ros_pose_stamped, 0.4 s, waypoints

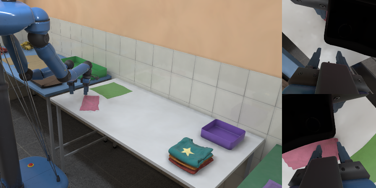R 551 17 52, -5 5 -100, 69 72 0, 52. L 472 94 53, 4 -4 -100, -70 -72 0, 52. Base. Camera -638 -1684 953, 67 62 -40, 69 -72 5
right_pose: {position: {x: 0.5509, y: 0.0174, z: 0.0516}, orientation: {x: -0.373, y: -0.927, z: -0.011, w: 0.033}}
right_gripper: {position: 0.0520}
left_pose: {position: {x: 0.4723, y: 0.0940, z: 0.0533}, orientation: {x: 0.927, y: -0.375, z: 0.028, w: 0.012}}
left_gripper: {position: 0.0523}
base: {forward: 0.0000, left: 0.0000, turn_left: 0.000}

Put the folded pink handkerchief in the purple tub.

right_pose: {position: {x: 0.5510, y: 0.0178, z: 0.0516}, orientation: {x: -0.374, y: -0.927, z: -0.011, w: 0.033}}
left_pose: {position: {x: 0.4724, y: 0.0943, z: 0.0533}, orientation: {x: 0.926, y: -0.375, z: 0.028, w: 0.013}}
base: {forward: 0.0000, left: -0.0235, turn_left: 0.000}
